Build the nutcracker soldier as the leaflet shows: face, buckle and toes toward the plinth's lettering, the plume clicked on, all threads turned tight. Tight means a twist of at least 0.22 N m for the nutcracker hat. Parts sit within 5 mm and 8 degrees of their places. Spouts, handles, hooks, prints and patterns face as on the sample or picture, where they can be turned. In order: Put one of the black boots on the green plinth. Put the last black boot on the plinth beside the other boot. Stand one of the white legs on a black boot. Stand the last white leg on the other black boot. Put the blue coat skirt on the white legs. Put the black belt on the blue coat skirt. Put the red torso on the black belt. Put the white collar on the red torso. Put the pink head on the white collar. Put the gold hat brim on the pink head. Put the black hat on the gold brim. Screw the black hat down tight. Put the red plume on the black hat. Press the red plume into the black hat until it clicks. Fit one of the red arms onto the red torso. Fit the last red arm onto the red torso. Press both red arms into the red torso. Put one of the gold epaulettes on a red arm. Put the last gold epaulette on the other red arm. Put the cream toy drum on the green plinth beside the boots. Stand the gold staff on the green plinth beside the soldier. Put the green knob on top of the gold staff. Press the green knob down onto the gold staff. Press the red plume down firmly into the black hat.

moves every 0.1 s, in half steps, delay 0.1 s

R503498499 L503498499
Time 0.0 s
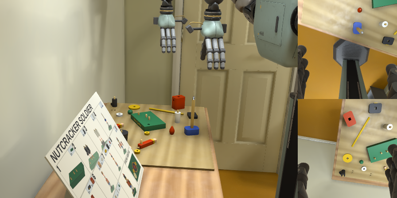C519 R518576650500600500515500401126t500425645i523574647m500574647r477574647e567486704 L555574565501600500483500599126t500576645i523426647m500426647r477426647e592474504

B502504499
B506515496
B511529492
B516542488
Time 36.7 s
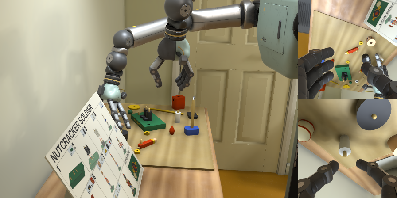C519 R457630546478592468582500443028t500477645i523602629m500522647r477599632e531544613 L516578505496597524401500483045t500533645i523470646m500470646r477470646e577494441

R502498501499502502500
hold
hold
R504504506r500504496
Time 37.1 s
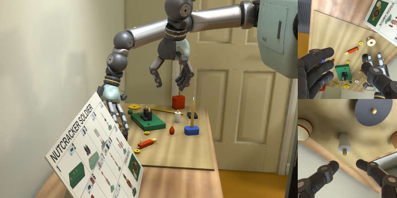C519 R456630545476592468580500441028t500477645i523602629m500522647r477598633e531545613 L516578505496597524401500483045t500533645i523470646m500470646r477470646e577494441

R503512510t500502500m500497500
R503520510t500505500m500494500
R501522507499500502500
R503516503t500501500m500497499
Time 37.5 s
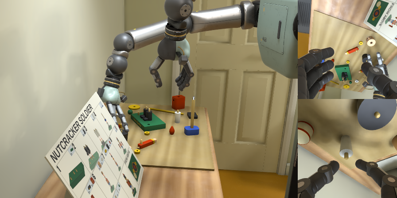C519 R456632547476592467580500441025t500478645i523602629m500520647r477598633e531546614 L516578505496597524401500483045t500533645i523470646m500470646r477470646e577494441

R503508503t500505498i500498502m500492497r500503497
R504504501t500503500i500501500m500497500r500504496
R504504501t500505500m500496500
Rm500498501
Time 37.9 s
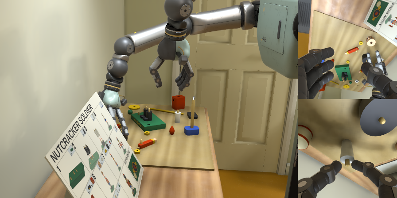C519 R456635547476591467580500441014t500482644i523602630m500513645r477597634e532548614 L516578505496597524401500483045t500533645i523470646m500470646r477470646e577494441

R503500503t500504501m500496501
Rt500504500
Rt500505500i500501499m500496500
Rt500501500m500496500
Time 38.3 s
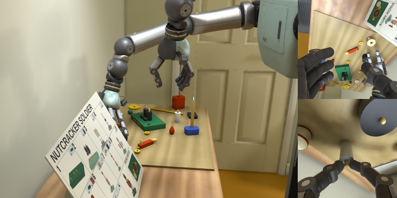C519 R456636547475591467581500441006t500486645i523602630m500510646r477597634e532548614 L516578505496597524401500483045t500533645i523470646m500470646r477470646e577494441

Rt500504498i500501499m500495498
Rt500507496i500498502m500490495r500502498
Rt500511495i500495504m500485493r500498501
Ri500492506r500496503
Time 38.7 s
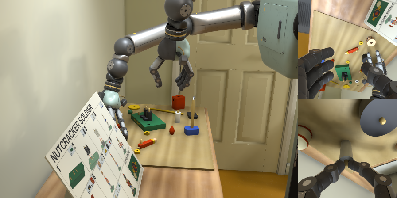C519 R456636547476591467580500441003t500487645i523600632m500508646r477597634e532548614 L516578505496597524401500483045t500533645i523470646m500470646r477470646e577494441

R507494505t500509496i500492506m500488494r500495503
R509484510t500510496i500493505m500487494r500497502
R514470519500504500500t500509497i500493504m500489495
R524460531500506500500t500505498i500493504m500494497r500501499
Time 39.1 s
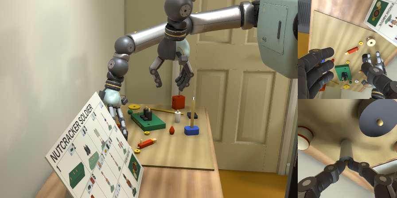C519 R457634548476591468580500440003t500488644i523591638m500508646r477587641e532548616 L516578505496597524401500483045t500533645i523470646m500470646r477470646e577494441

R539454548501510498500t500504498m500495498r500503498
R548454563501516498500i500495503r500505497
R555464572501520498500m500493497
R560474576501520498500t500506498i500496502m500491497r500504497
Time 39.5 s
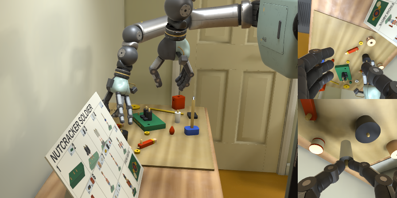C519 R465625559473592471574500433004t500487644i523585642m500509646r477588641e532544632 L516578505496597524401500483045t500533645i523470646m500470646r477470646e577494441

R563478579501520498500t500507498i500497502m500490496r500501499
R562482577500520500500t500508497i500497501m500488495r500499500e531492584
R560484576500520500500t500509496i500497501m500487494r500496502
R560484576498520499500t500510496m500486493r500495503
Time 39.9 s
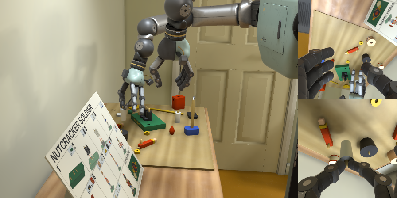C519 R478621576468592476563501422003t500488645i523581644m500508646r477589639e538543653 L516578505496597524401500483045t500533645i523470646m500470646r477470646e577494441

R560484576498520499500t500508497i500498501m500488495r500493504
R560484576500520500500t500509496m500487493r500494503
R556486570500518500500m500486493
R550488563500516500500t500506498m500491496r500497501
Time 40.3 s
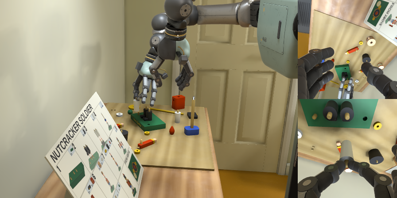C519 R490617592465591480550500413002t500488644i523578645m500508646r477582643e548542670 L516578505496597524401500483045t500533645i523470646m500470646r477470646e577494441

R542488551500514500500t500505498i500499500m500493497r500496501
R529490535500510500500t500504499i500501499m500495498r500499500
R519494523501506498500i500504498r500502499
R510498513501504498500i500505498r500504498
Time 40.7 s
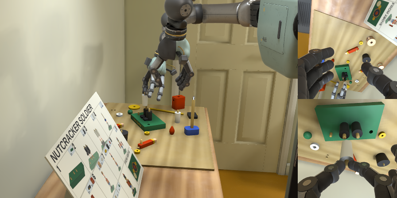C519 R498615602463591483542500409003t500487645i523578645m500508646r477579644e556541679 L516578505496597524401500483045t500533645i523470646m500470646r477470646e577494441

R505498504i500505498r500504498
hold
hold
hold
R503500499504500501500t500505498m500493497r500501500
